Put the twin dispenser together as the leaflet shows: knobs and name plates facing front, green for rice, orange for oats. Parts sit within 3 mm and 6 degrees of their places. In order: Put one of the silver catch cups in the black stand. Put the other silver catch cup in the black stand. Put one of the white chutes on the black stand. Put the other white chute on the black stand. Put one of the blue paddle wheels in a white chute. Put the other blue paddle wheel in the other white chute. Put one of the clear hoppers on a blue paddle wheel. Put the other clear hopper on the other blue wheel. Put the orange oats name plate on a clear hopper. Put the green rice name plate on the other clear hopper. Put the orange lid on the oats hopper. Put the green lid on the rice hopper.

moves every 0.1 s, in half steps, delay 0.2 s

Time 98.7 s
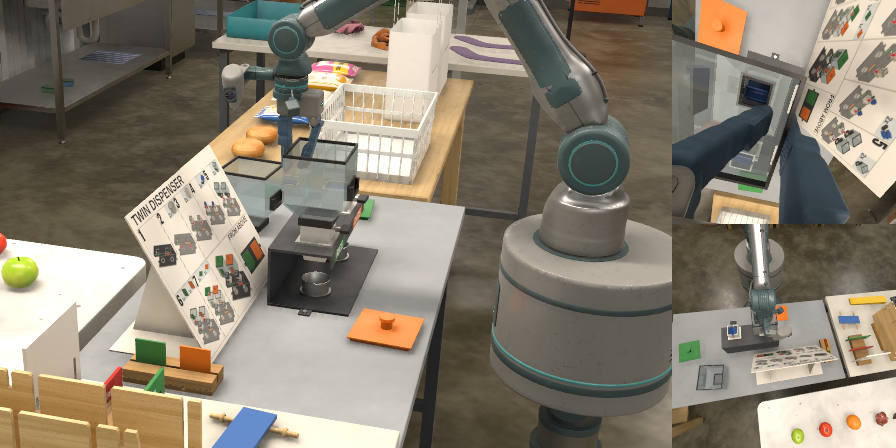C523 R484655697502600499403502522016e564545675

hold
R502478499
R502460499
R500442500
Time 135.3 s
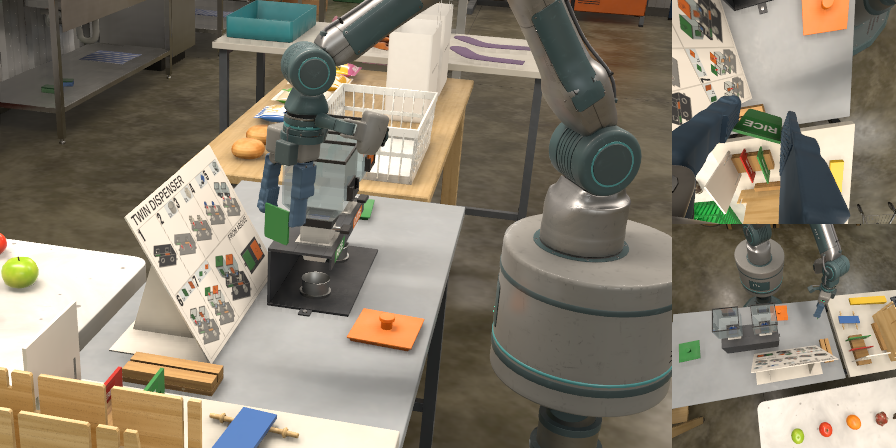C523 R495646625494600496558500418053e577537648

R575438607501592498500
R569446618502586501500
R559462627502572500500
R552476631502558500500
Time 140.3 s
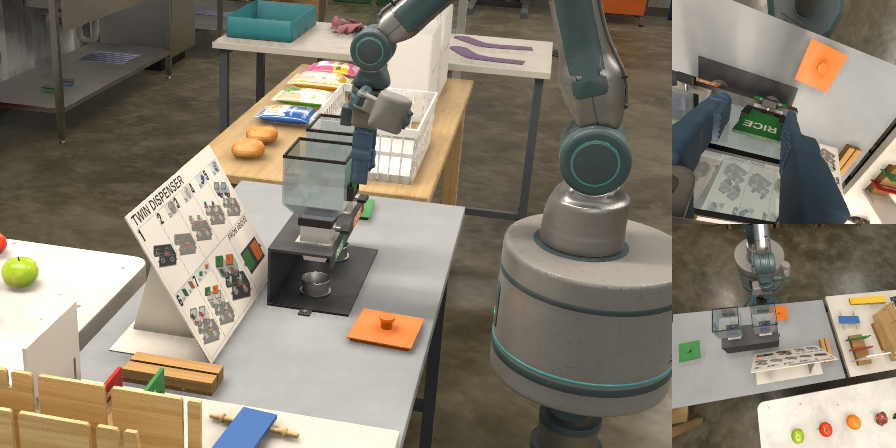C523 R517655683495600500480499402063e592531666

hold
hold
hold
R514486498
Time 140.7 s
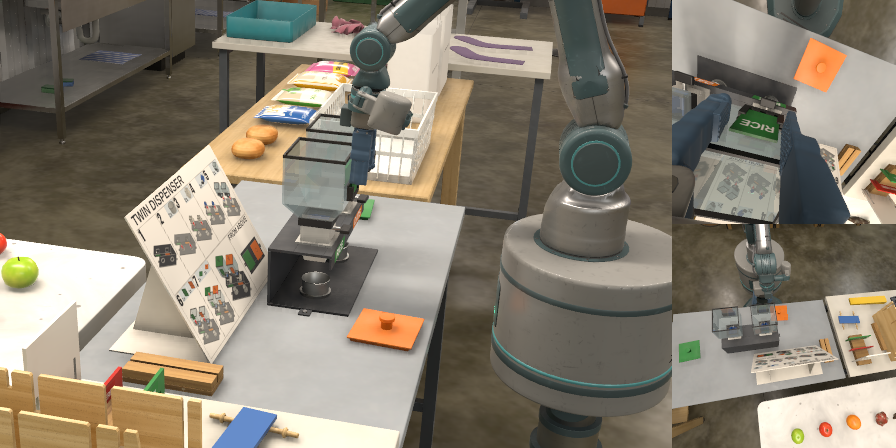C523 R517655682495600500480499402063e592531666

R526472495
R537464491500502500500
R541470491500506500500
R541498489502516500500
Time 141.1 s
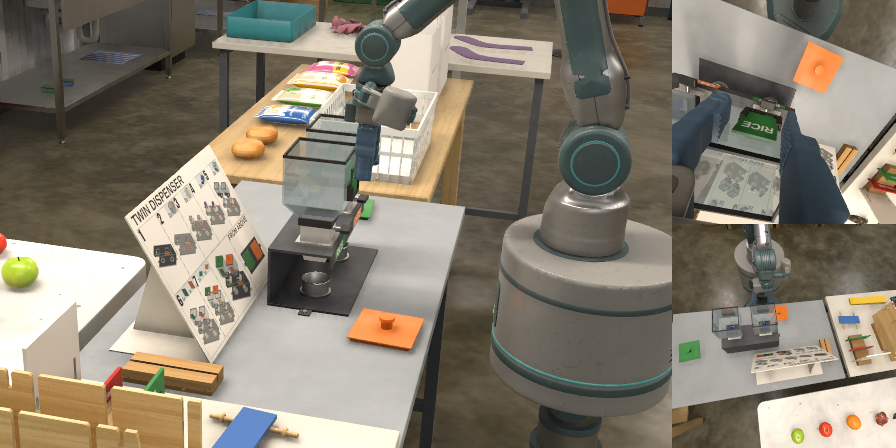C523 R521651681495600500479499402063e598529665

R542534486502530498482
R540570480501550496500
R536592474503570495500
R526602466502584495500
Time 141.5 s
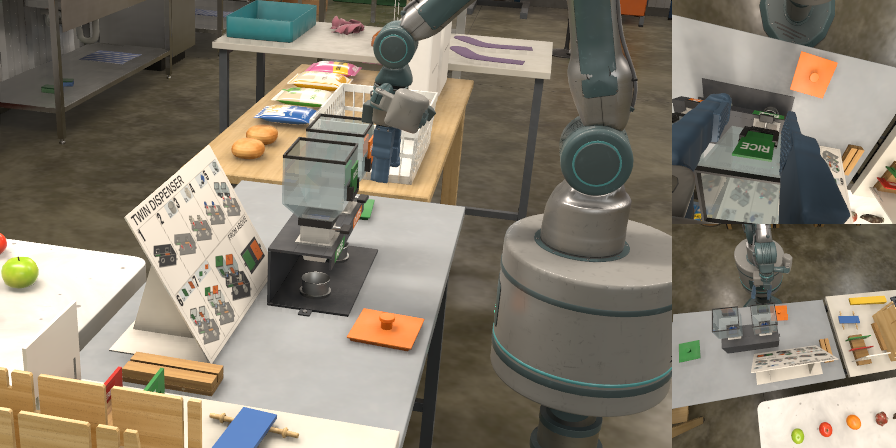C523 R530659678498600502454501411057e600528664

R516600460502590496500
R505598458501594496500
R498598453501596496500
R490600451498596495500
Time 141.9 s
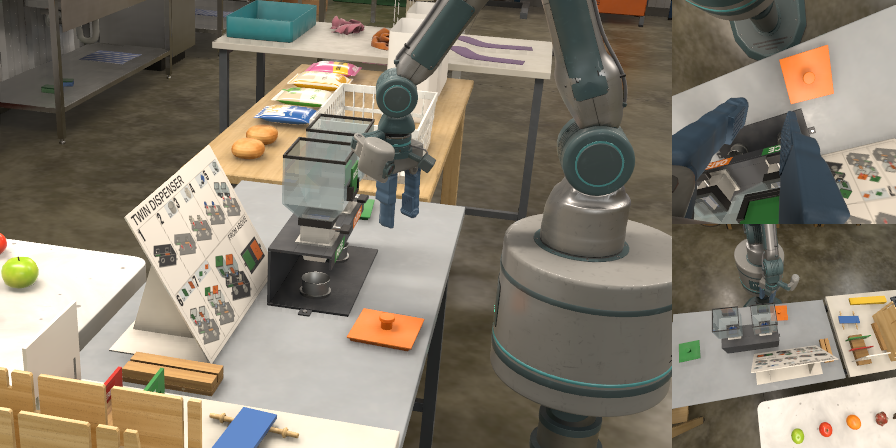C523 R532677671504600505415506448045e583534663

R487600449497592495500
R486596454496578496500
R491584461498562499500
R496566476498542501500
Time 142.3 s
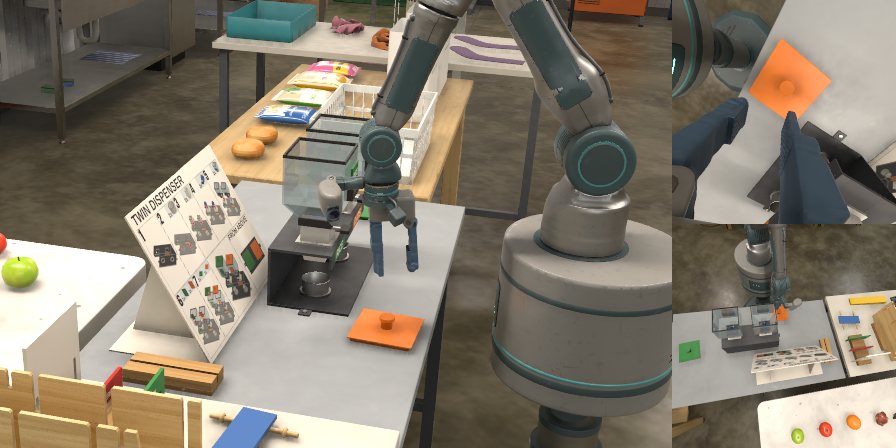C523 R530698661510599500401510508045e560546660

R499546487498526501500
R499524496
hold
R501498502498500501500
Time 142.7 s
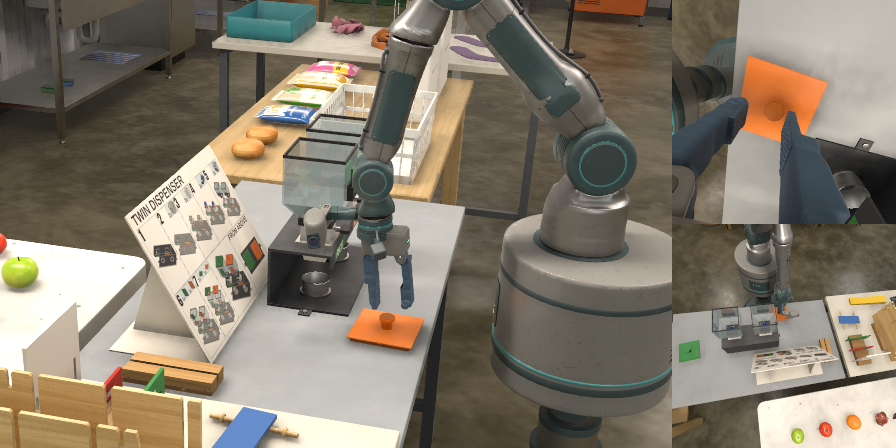C523 R529709658511599497405511529045e551554659

hold
hold
hold
R502512499
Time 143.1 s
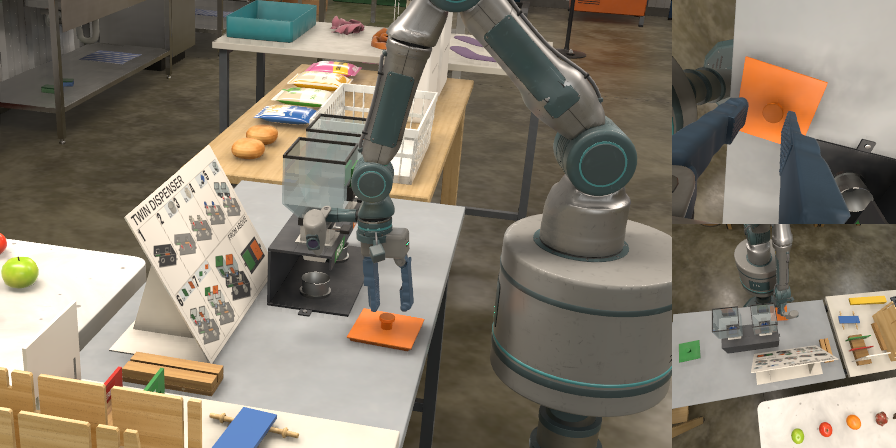C523 R529709658510599497405511529045e551554659

R502528499
R504536499
R510532500
R510520500
hold
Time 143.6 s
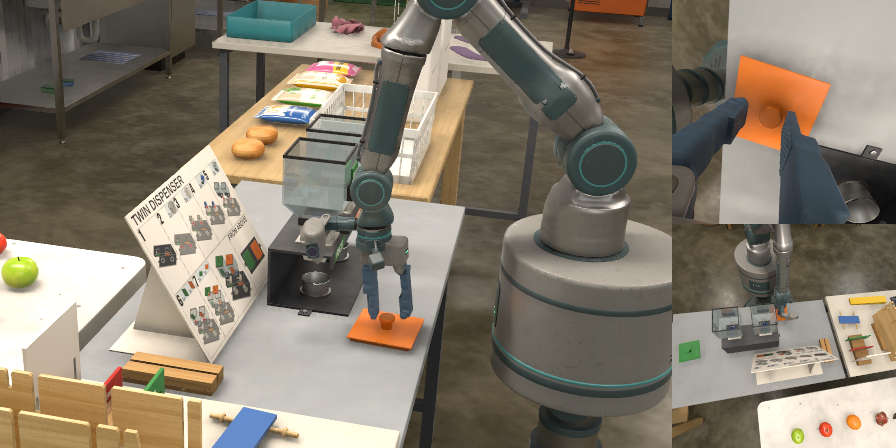C523 R529714657510599497405511529045e546559659

hold
R503496500500500500460
R503496500500500500460
R501498502500500500460
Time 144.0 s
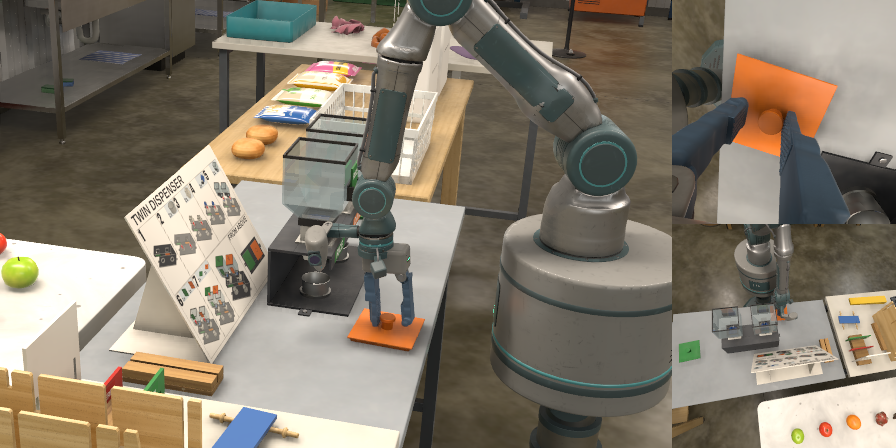C523 R530716657510599497405511529045e545559659

R501498502500500500460
R501498502500500500471
hold
hold
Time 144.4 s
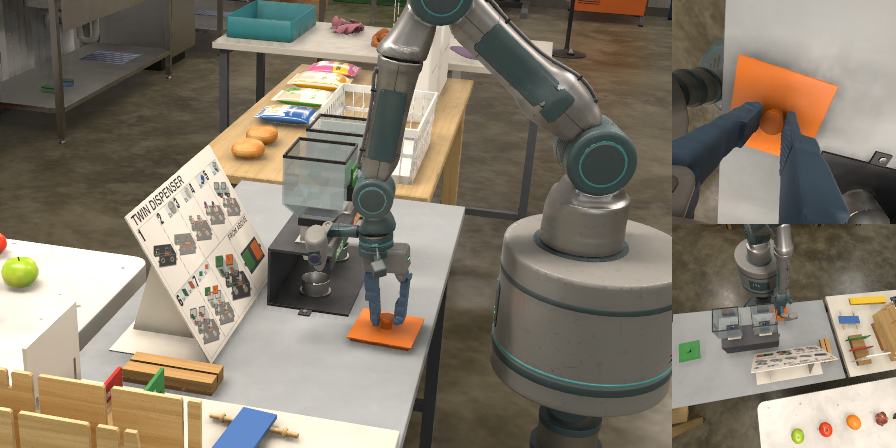C523 R530716657510599497405511529028e545559659

hold
R502480499
R503456500
R502420503
R506394505500498500500
R508370511500488500500
R512360519500474500500
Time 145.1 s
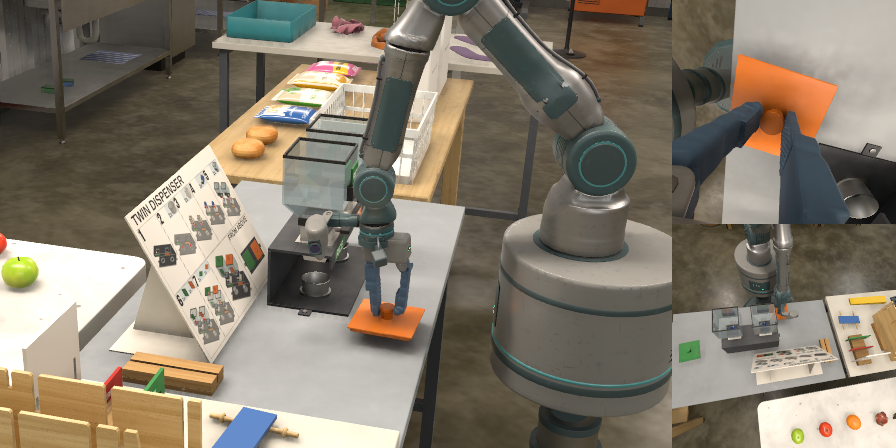C523 R530706658510599497405511529028e556549659

R515356529499450498500
R517358536501426497500
R517362545501408497500
R516368551502398499500
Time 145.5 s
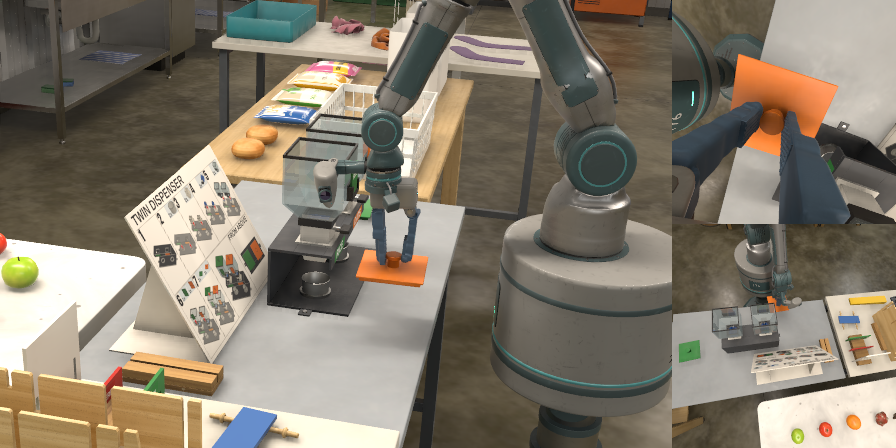C523 R532678661510599499401510504028e582534661

R515376563502396498500
R514382573502396498500
R506392588503400497500
R496400601503406499500
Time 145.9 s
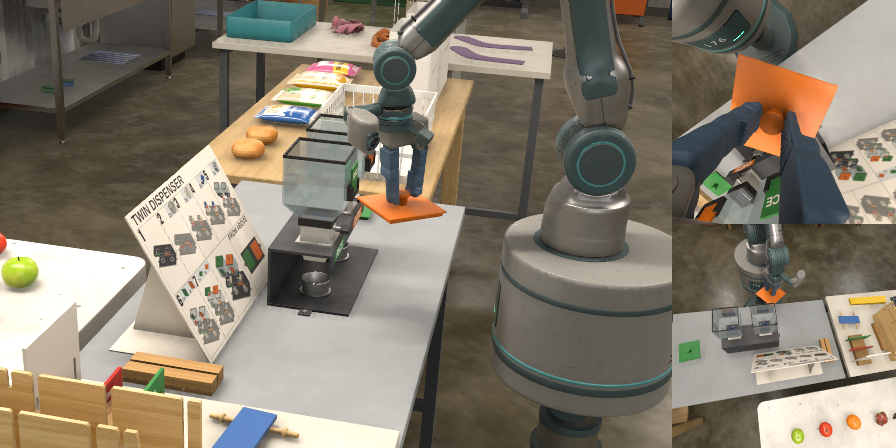C523 R535653672508600506421510439028e605527662

R482416616502422497500
R468432624503442497500
R449456628503468497500
R433474626
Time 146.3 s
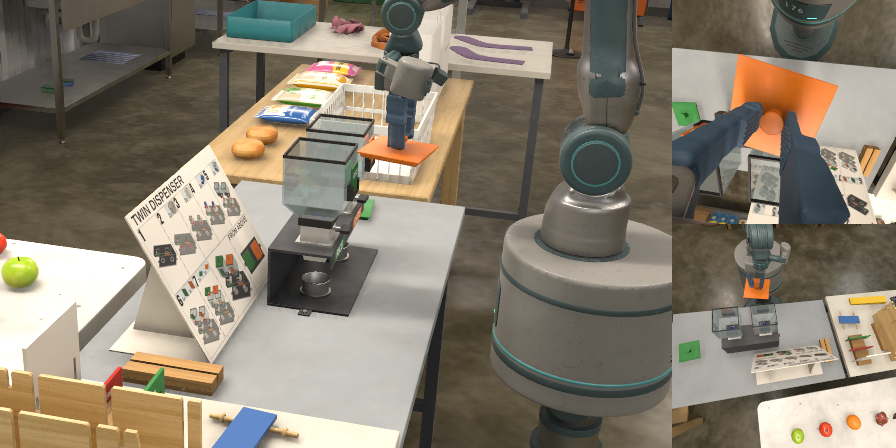C523 R533634692503600508469509405028e611527663

R419492619
R408504609
R410512593
R420516576
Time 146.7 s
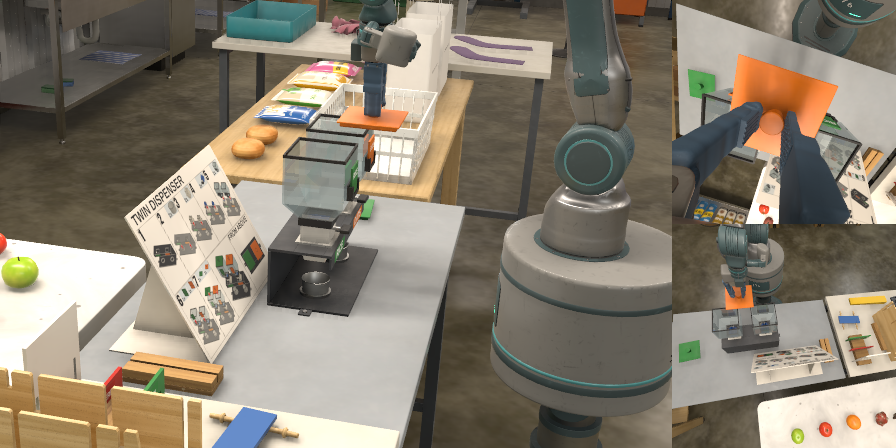C523 R517630719504600509478509403028e593531673

R444520554
R465520538
R485514520
hold
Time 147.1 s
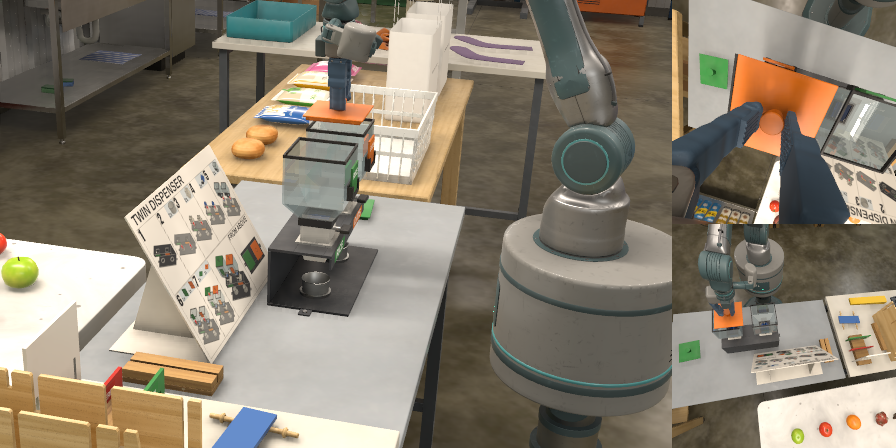C523 R504634731503600509478510403028e581537682

hold
hold
hold
hold
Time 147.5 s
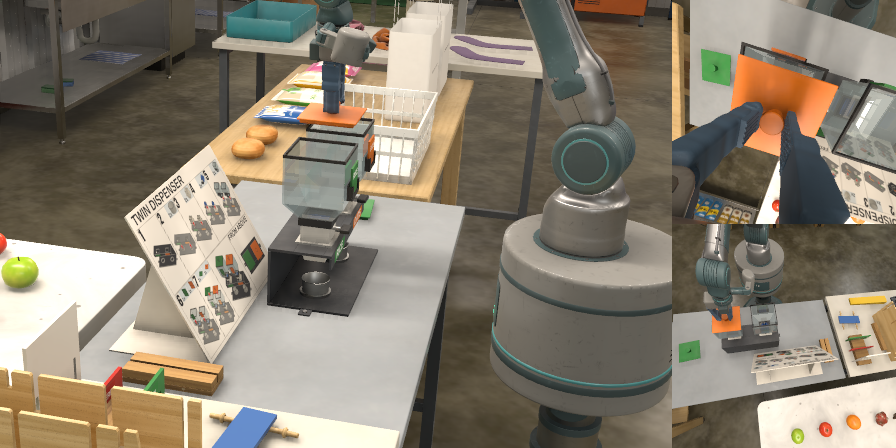C523 R504635732503599510478510403028e580537682

hold
R506498501
R511498502
R514500503
R514500503
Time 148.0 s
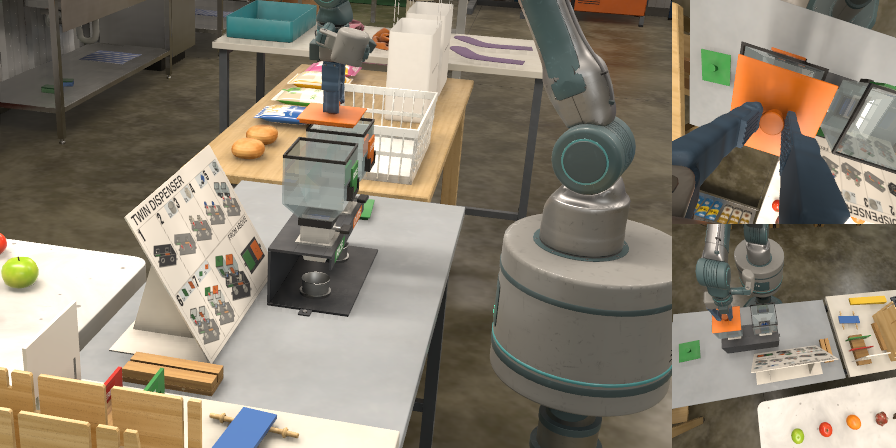C523 R504635733503599510478510403028e580537682

R512500504
R512500504
R514500503
R513500501
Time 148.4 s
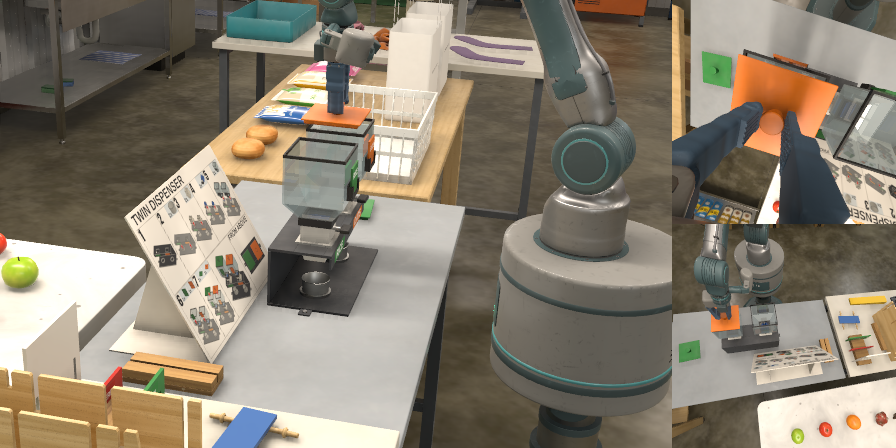C523 R506636734503599510478510403028e581537682

R510502501
R504506499499500498500
R502508499
R502508499
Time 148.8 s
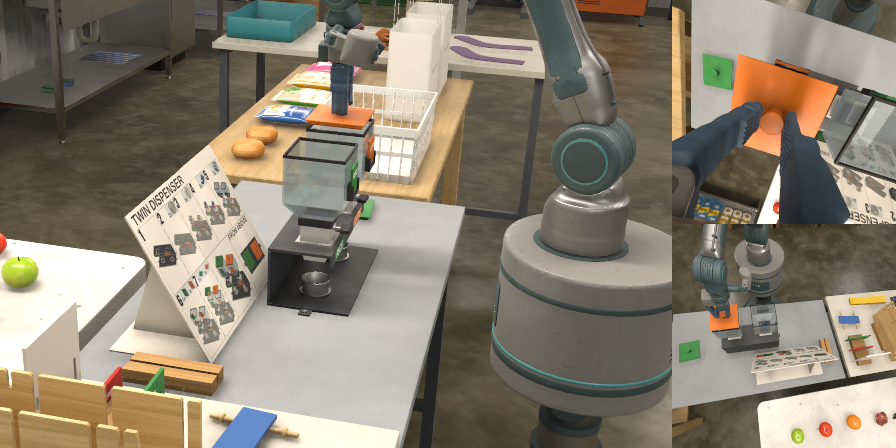C523 R508637734503599510478510403028e582537683

R503508498
R503508498
R502508499
R502508499
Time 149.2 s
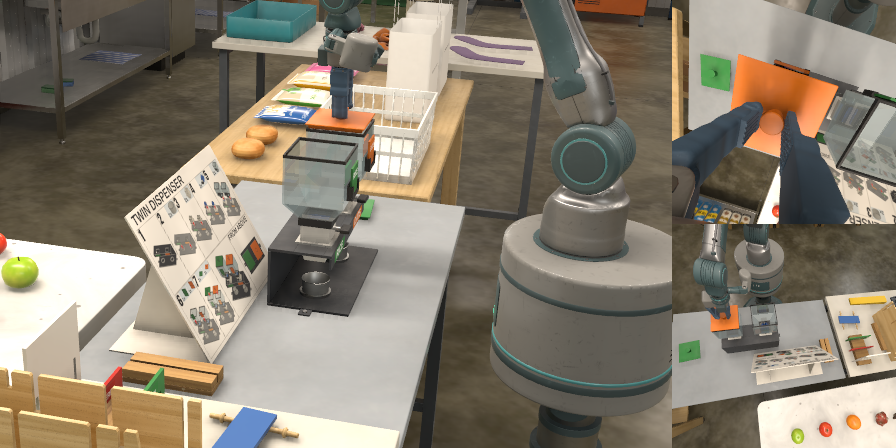C523 R508639734504600509478510403028e581537683

R502504499
hold
hold
hold
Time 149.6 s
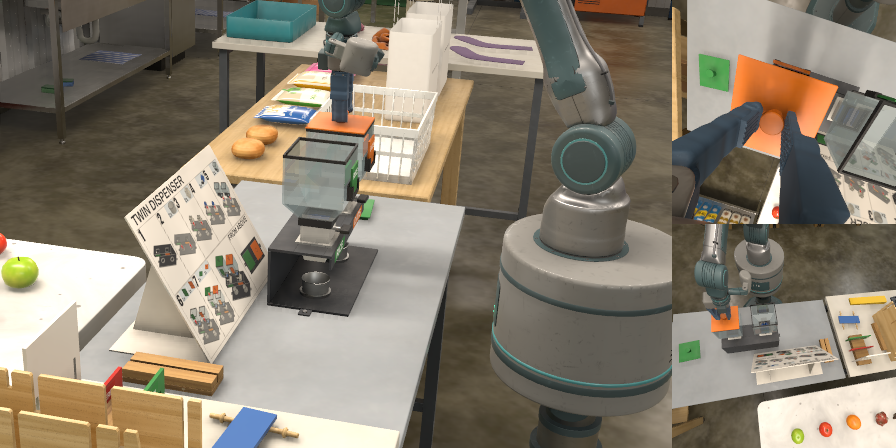C523 R508640734503600509478510403028e581537683

R501498497501500502514
hold
hold
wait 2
R502496496
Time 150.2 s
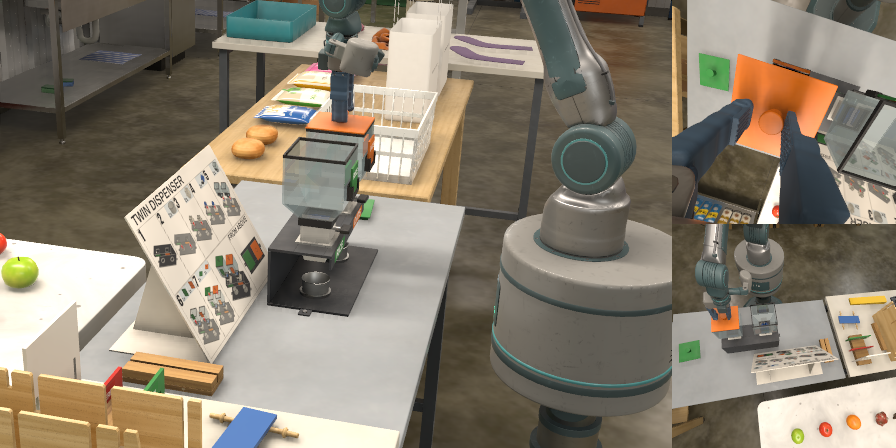C523 R508640734503600509478510403042e581537683

R501496494
R501498494
hold
hold
